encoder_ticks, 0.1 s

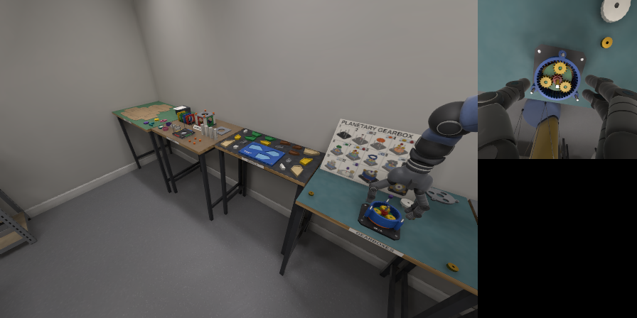R joints -2 127 -25 121 -48 19 -107, 473 -675 96, 0 1 -100, -68 -74 -1, 101, tips 0 -63 177, 15 61 178, -15 61 178. Torso joints 579. Base. Camera 140 -25 614, 82 -15 -56, -18 -98 -1
2023,3497,1758,3422,1507,2265,829,101,0,-63,177,15,61,178,-15,61,178,579,0,0,2048

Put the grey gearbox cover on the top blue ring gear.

2037,3512,1760,3420,1499,2289,826,101,0,-62,177,15,61,178,-15,61,178,579,0,0,2048
